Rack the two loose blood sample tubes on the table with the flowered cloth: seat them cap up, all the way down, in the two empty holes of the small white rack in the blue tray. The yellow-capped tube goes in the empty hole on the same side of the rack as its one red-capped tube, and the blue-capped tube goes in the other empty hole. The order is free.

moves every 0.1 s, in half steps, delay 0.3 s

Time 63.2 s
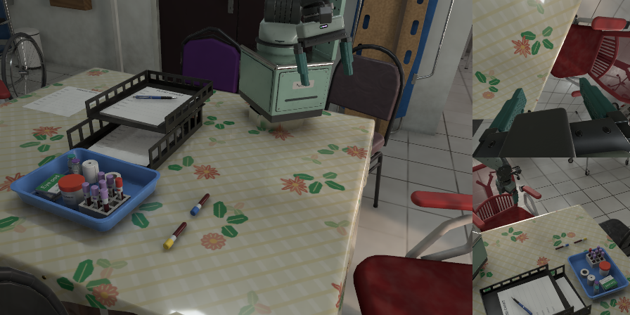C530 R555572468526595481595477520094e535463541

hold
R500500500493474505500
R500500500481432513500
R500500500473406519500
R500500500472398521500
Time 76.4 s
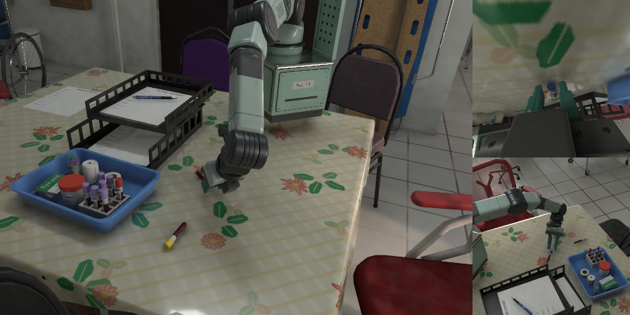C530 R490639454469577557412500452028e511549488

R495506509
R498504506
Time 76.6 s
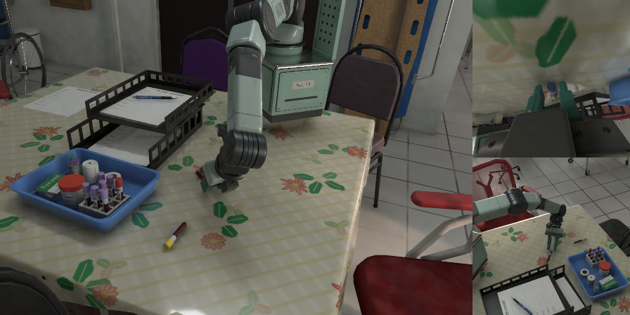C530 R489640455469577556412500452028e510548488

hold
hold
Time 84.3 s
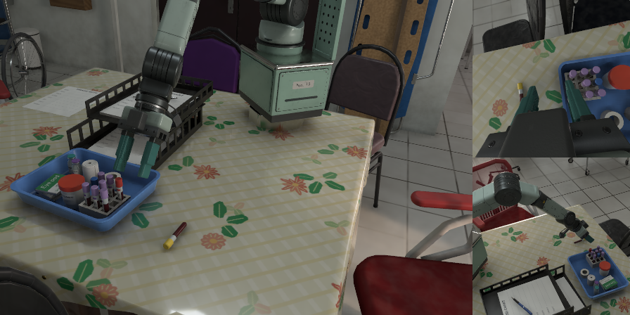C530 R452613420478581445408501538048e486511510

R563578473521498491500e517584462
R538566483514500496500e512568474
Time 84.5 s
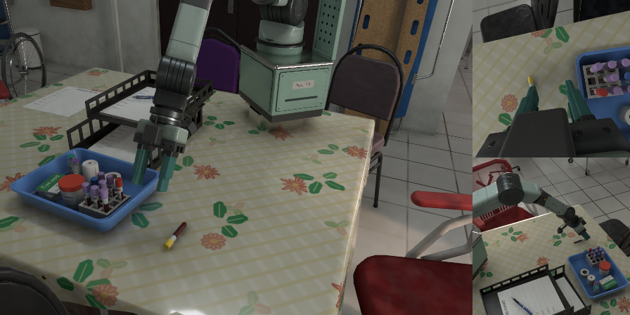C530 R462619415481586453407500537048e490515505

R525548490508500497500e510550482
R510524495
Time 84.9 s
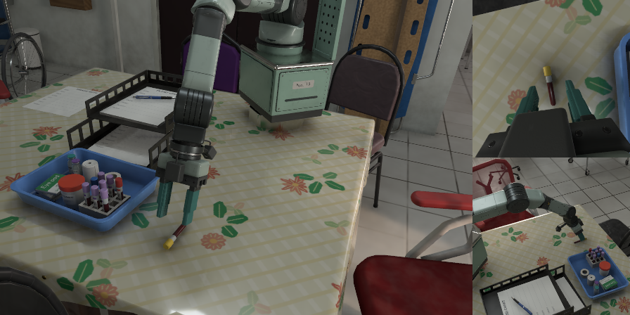C530 R474633410486592465407500537048e494531497

hold
R500508500500498500494
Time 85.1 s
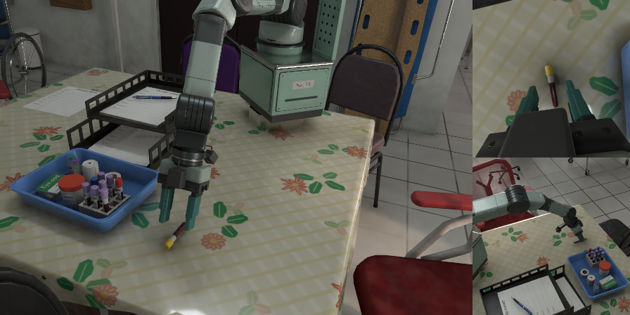C530 R474635410486593465407500537048e495534496

R500518500500498500483
R500526500
R500528500500500500497
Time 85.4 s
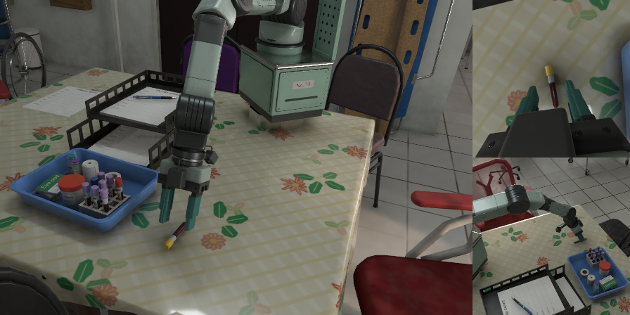C530 R474635410486593465407500537048e495534496

R500522500
R500512500
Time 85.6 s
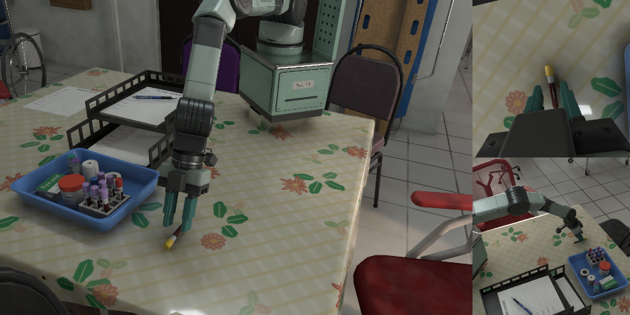C530 R474638410487593465407500536031e495536496

hold
hold
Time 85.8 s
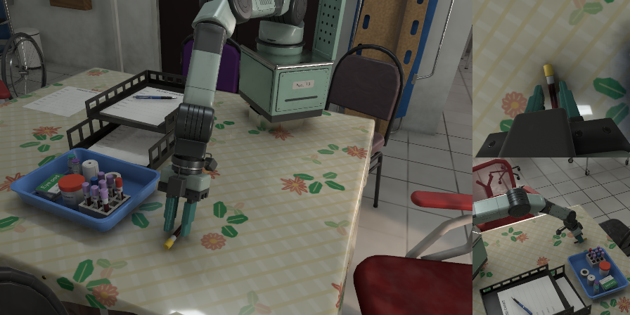C530 R474641410487593465407500536028e495538495

R500500500500500500472
hold
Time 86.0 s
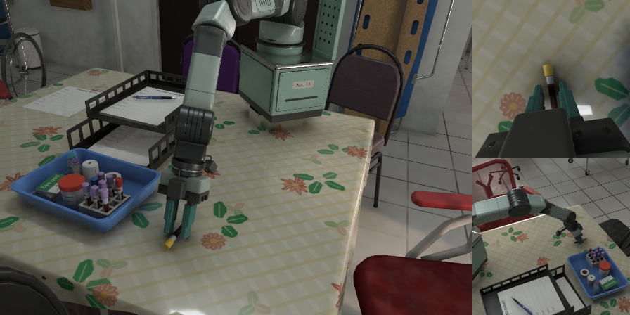C530 R474642410487593465407500536028e495539495

hold
hold
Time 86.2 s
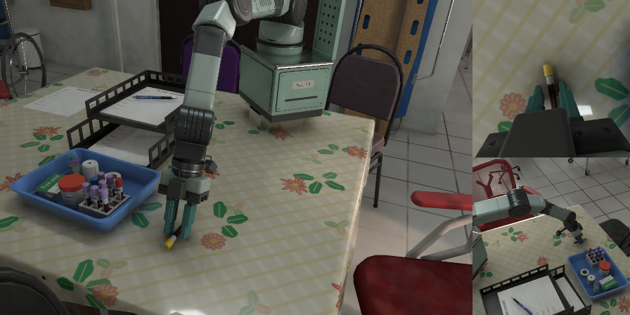C530 R474642410487593465407500536021e495539495

hold
hold
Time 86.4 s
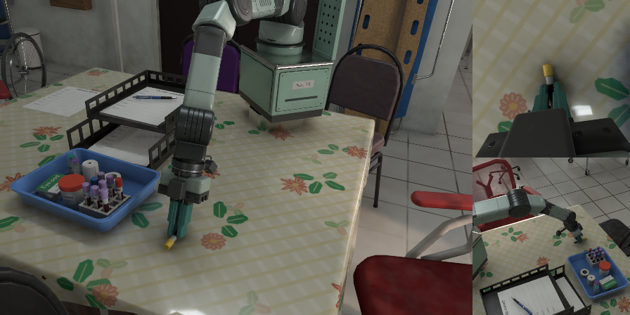C530 R474642410487593465407500536011e495539495

R504492511
R509484523
R521476550
R530476576
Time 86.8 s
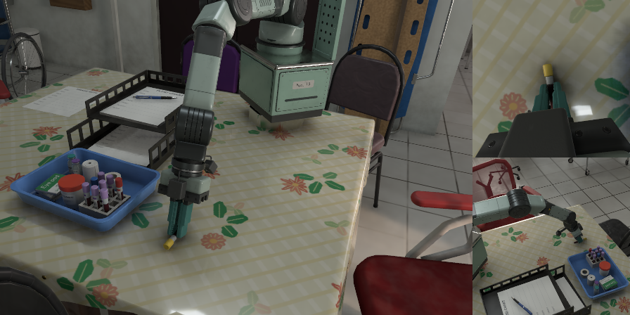C530 R474642410487593465407500536011e495539495

R535478594
R537486601
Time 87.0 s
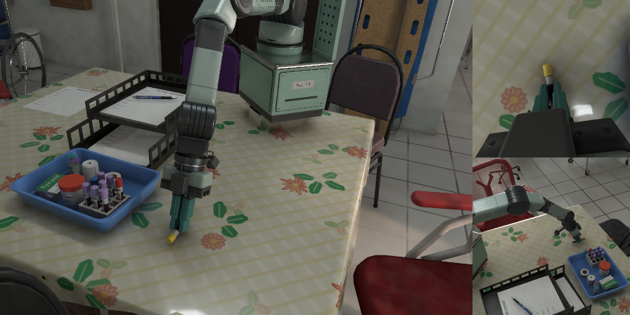C530 R476640413487593465407500536011e495535496

R540494603
R540498603
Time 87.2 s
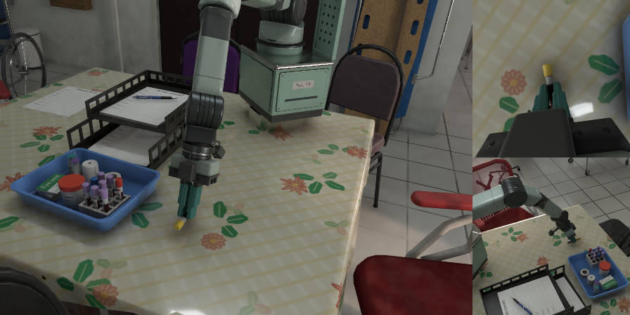C530 R479637422487593464407500536011e497525497

R543502606
R540506603
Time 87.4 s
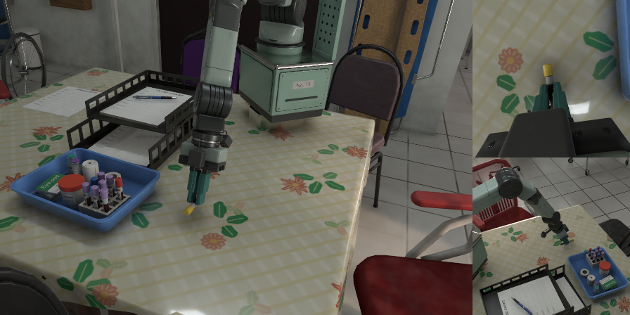C530 R483635433487593464407500536011e501515498

R537512598
R534518590
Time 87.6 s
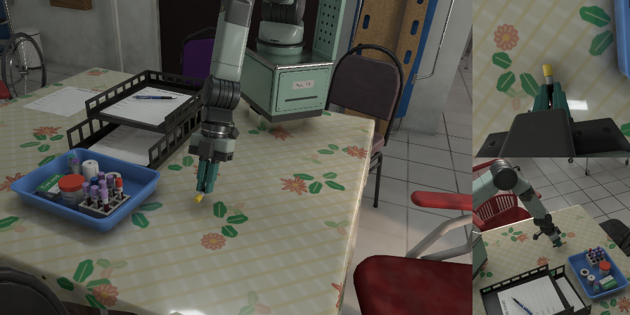C530 R488635444487593465407500536011e509509498

R526520570
R519522551
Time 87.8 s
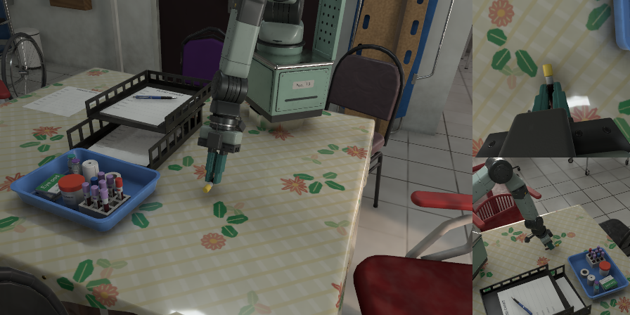C530 R492636455487593465407500536011e517506497

R511518530
R507514517
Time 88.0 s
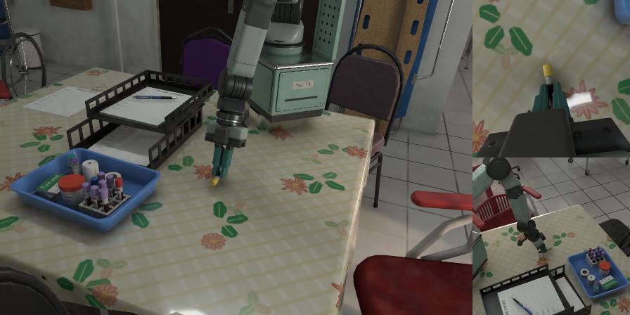C530 R496638464487593465407500536011e523505496

R502508507
R500504503500500500514
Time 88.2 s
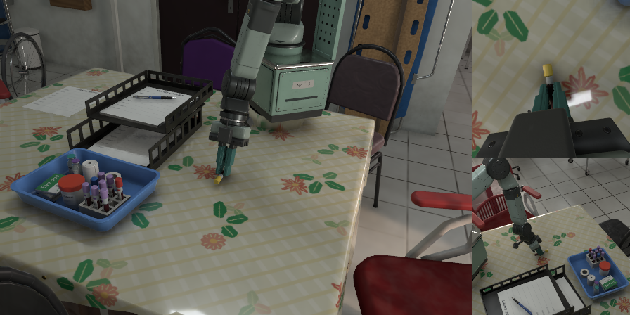C530 R497640469487593465407500536011e526507495

R500500500500500500510
hold
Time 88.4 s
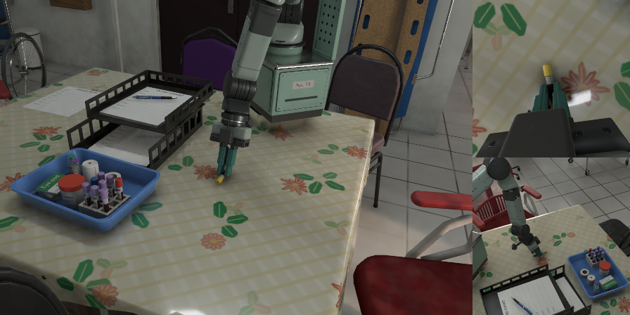C530 R498642470487593465407500536011e527508494

hold
hold
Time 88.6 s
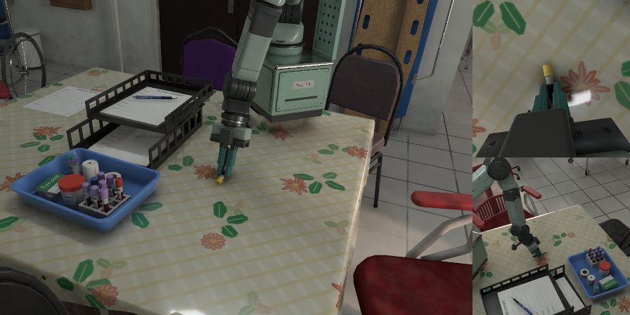C530 R498642470487593465407500536012e527509493

hold
R501502498507500498507
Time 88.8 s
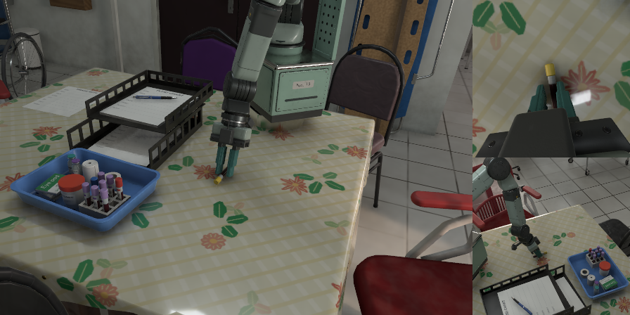C530 R498642470487593465407500536021e527509494

R500502497515500495500
R500502494523500491500
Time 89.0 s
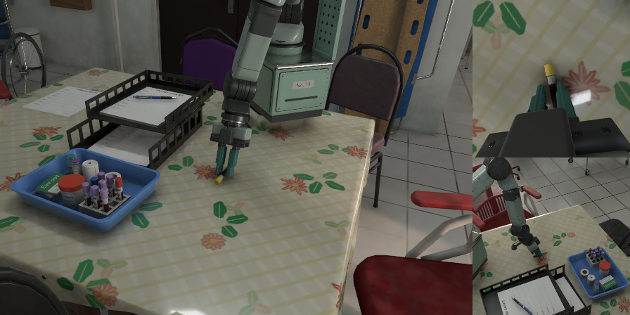C530 R498642470487593465407500536021e527509494

R497500492530500486500
R494498489535500488500
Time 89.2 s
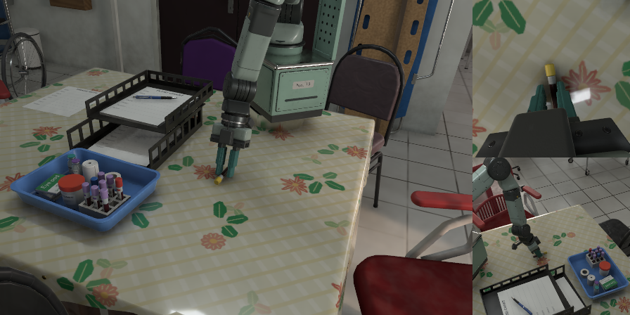C530 R498642470488594468407500536028e526508494

R492498488535500488500
R496498489535500488500e392540536
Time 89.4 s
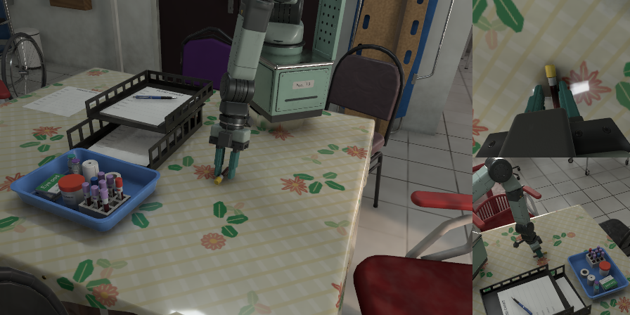C530 R498642470491597477407500536028e520507496

R495496490533500486500
R495496490533500486500
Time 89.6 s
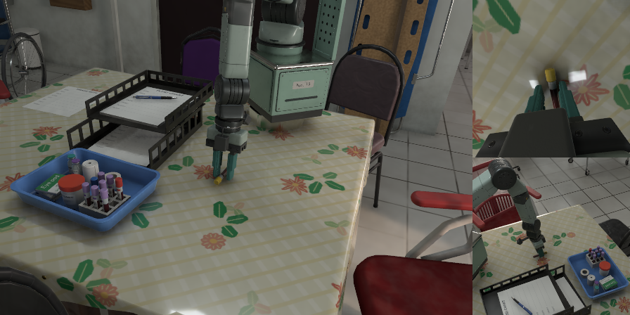C530 R497642468496599490407500536028e507506500

R497496492536500486500
R498498493536500486500
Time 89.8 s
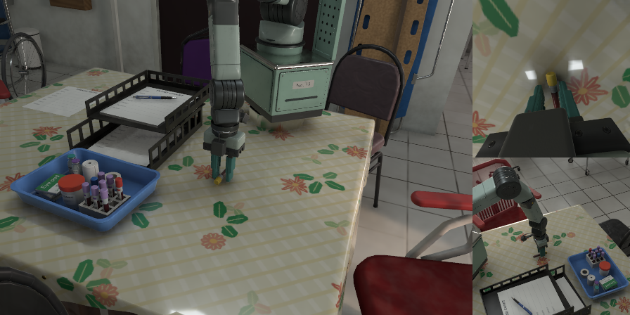C530 R497642467500600502407499536028e495510504

R497500492535500488500
R497500492535500488500
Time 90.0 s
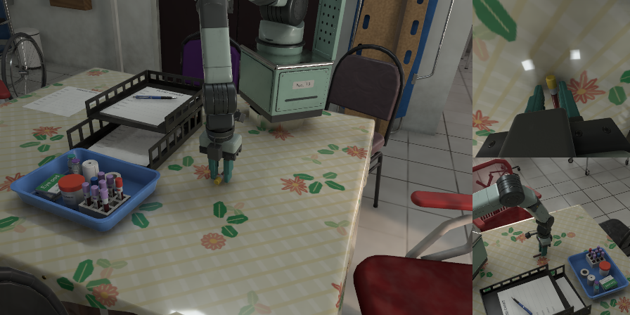C530 R496641466505599515407500536028e489516505

R497500492533500486500
R497502492534500485500
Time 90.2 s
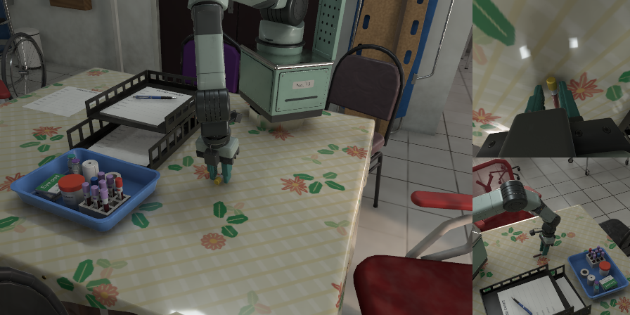C530 R496641465511595528407500536028e487522504

R497502492535500488500
R498502493526500491500
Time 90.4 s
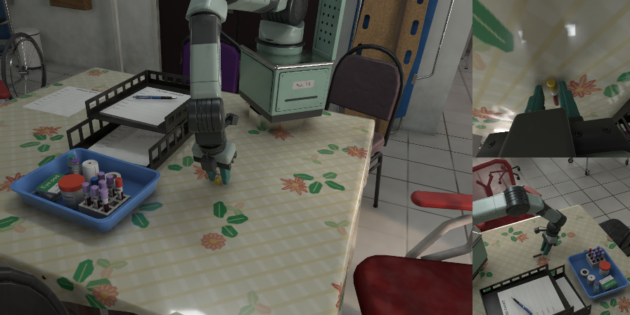C530 R495641464515591539407500536028e488530501

R498502496518500494500
R500502500511498496500
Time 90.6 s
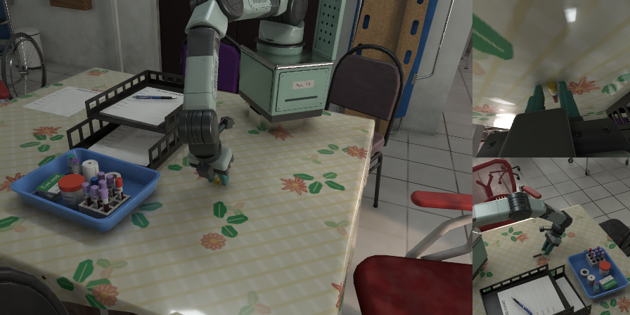C530 R495641463520584550407501536028e489539499

hold
R500500500
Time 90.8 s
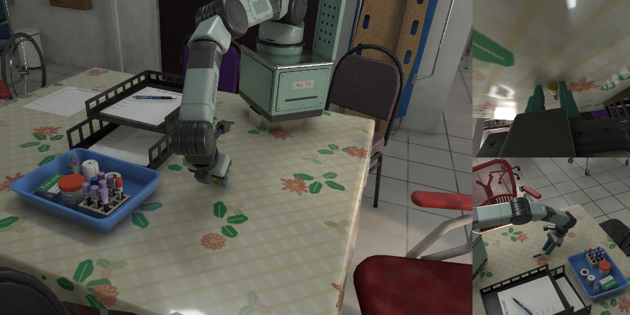C530 R495641462523579557407501536028e493548496

hold
R500500500500500500472
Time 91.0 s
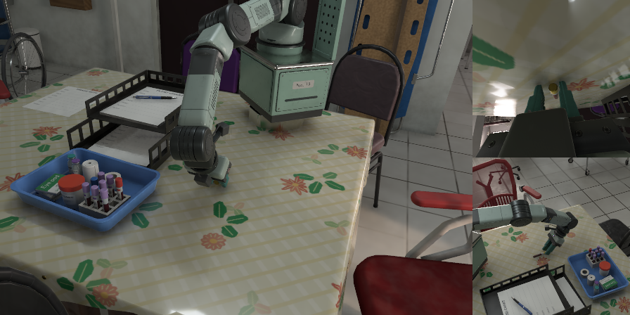C530 R495641462523576560407501536028e495553495

hold
hold
hold
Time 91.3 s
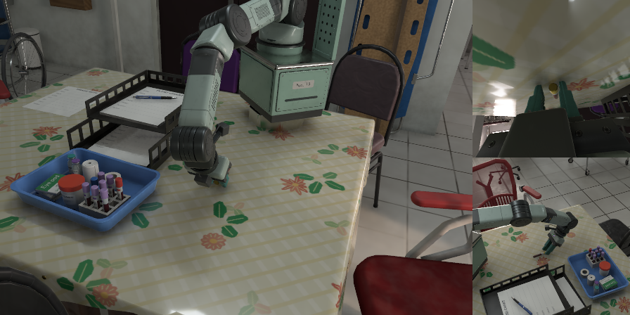C530 R495641462523576560407500536028e495553495

hold
hold
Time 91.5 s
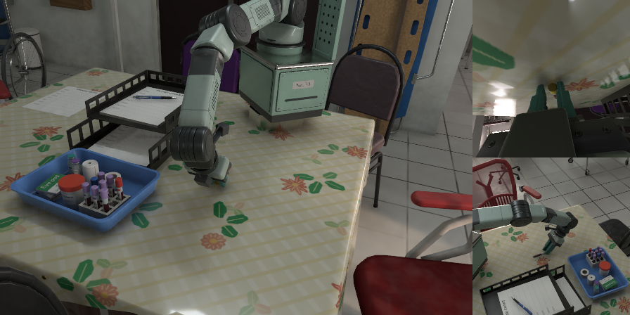C530 R495641462523576560407500536015e495553495

R498498499499500502500
R497488497496500502500
R493476496490502505500
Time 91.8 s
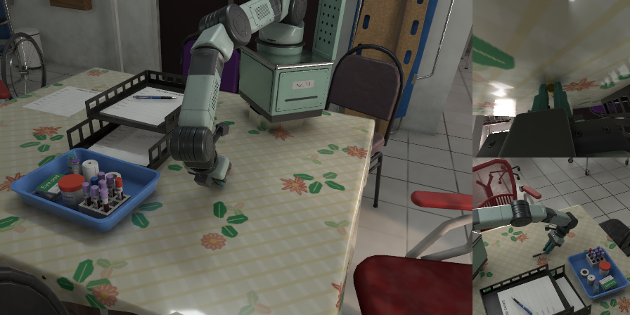C530 R495641462523576560407500536013e495553495

R488460492479502509500
R482450487471500512500
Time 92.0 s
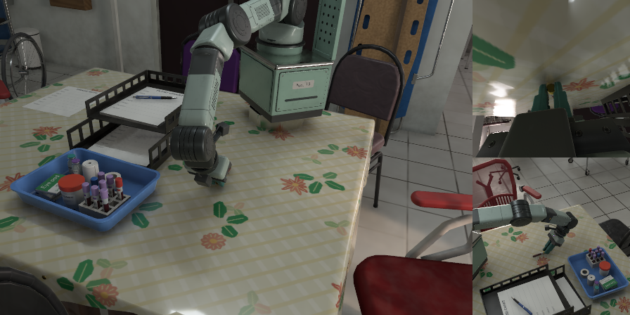C530 R495641462523577560407500536013e495553495

R476444482467500514500
R473446479465502512500
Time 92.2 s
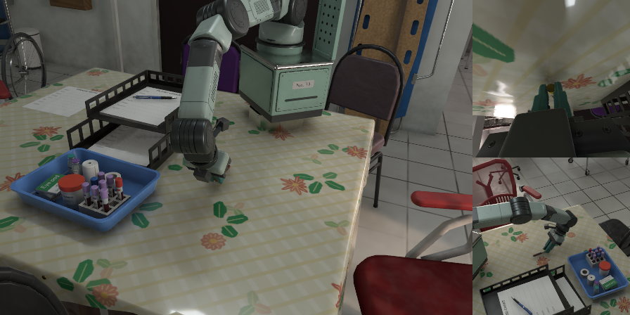C530 R494638462521580556407500536013e493548496

R469448478464502514500
R463448476463500516500
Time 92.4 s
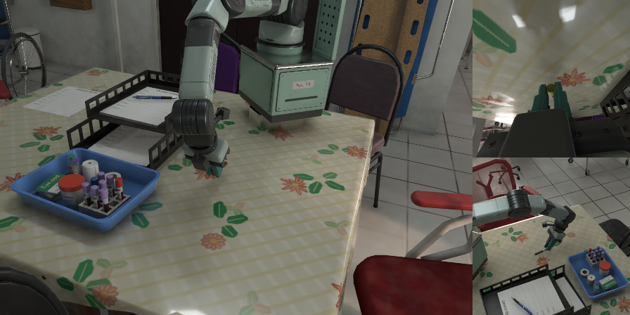C530 R492632460517587546407499536013e490537498

R461452475464500514500
R458454475464500514500e488438542
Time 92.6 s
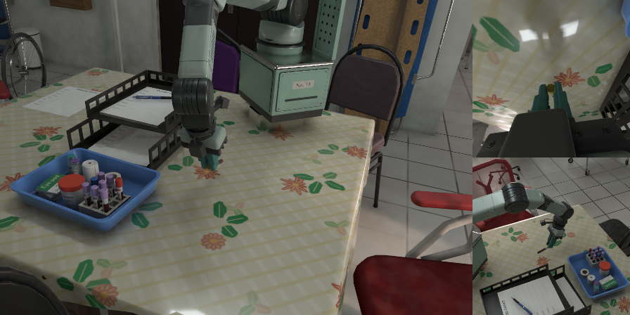C530 R488626458513593534407500537013e488526502

R455454472464502514500
R454458471464502514500
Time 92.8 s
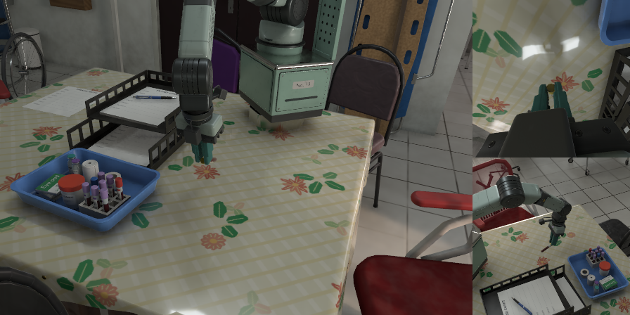C530 R484621455507597521407499537013e487516506

R450458470463500516500
R448460471464500514500
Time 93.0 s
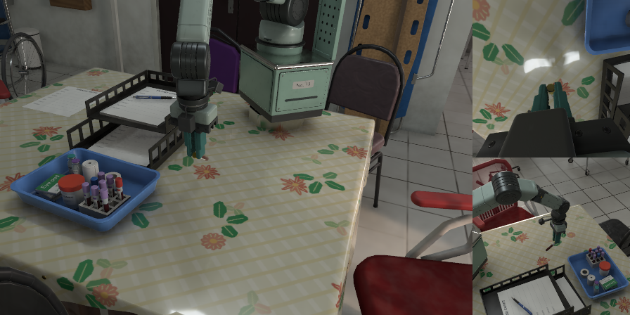C530 R480616452502600508407499537013e486509511

R448462468464500514500
R444466467464502514500
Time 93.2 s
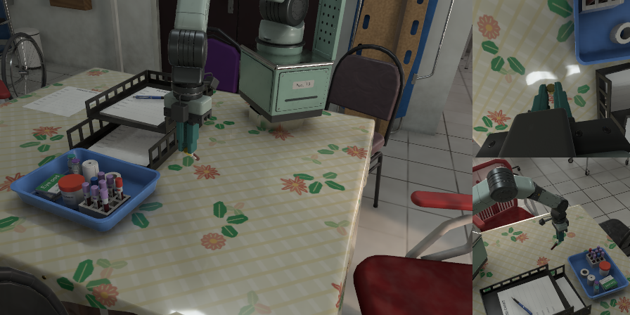C530 R475611449497600494407499538013e486504515

R444468467464502514500
R441470468464500517500
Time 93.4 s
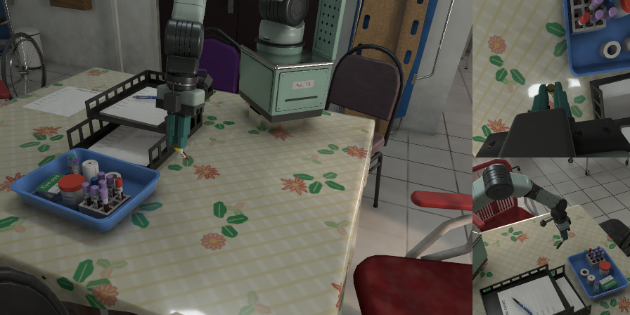C530 R469607446492598481407500538013e485499519

R442474466463500516500
R442478466464502514500
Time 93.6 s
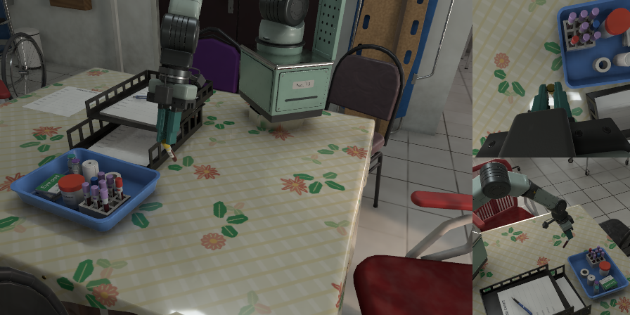C530 R463604442487594469408500539013e485497521

R441482468463502516500
R441484468464500514500
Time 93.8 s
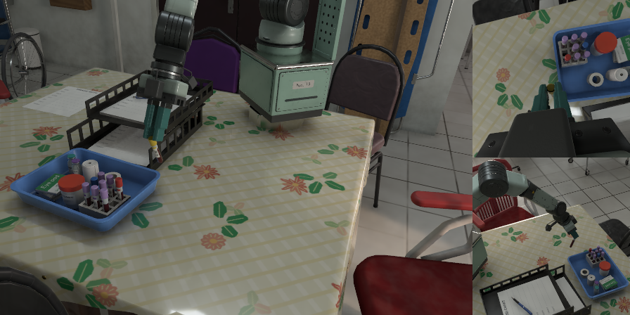C530 R457601439481588457408499538013e486495523

R451488474471500512500
R465492483478502510500
